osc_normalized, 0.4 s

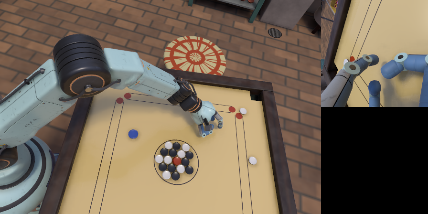R 701 27 43, 70 -32 -64, -58 26 -77, 10, tips 0 0 147, 17 9 109, -16 10 108. Base. Camera 348 -272 800, 16 47 -87, 98 -18 8

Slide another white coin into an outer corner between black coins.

[0.544, 0.233, -0.013, -0.008, -0.004, 0.116, 0.86, 0.000, 0.000, 0.000, 0.000, 0.000, 0.000, 0.000, 0.000, 0.000, 0.000, 0.000, 0.000]
